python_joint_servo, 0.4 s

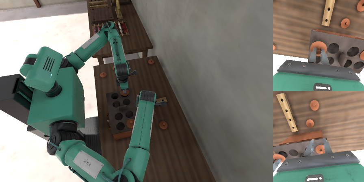R joints 123 41 -111 113 -67 83 -114, 509 -171 999, 0 1 -100, -1 -100 -1, 32. L joints 109 30 -94 122 107 -86 91, 424 62 974, 0 0 -100, 0 -100 0, 15. Torso joints 524. Base. Camera 373 -503 1788, 13 55 -83, 97 -24 0
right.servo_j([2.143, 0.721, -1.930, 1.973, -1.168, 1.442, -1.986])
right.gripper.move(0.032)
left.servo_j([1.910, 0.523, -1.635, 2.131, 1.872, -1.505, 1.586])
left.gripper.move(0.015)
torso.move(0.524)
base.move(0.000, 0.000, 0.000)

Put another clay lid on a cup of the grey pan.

left.servo_j([1.902, 0.526, -1.642, 2.139, 1.860, -1.499, 1.589])
left.gripper.move(0.007)
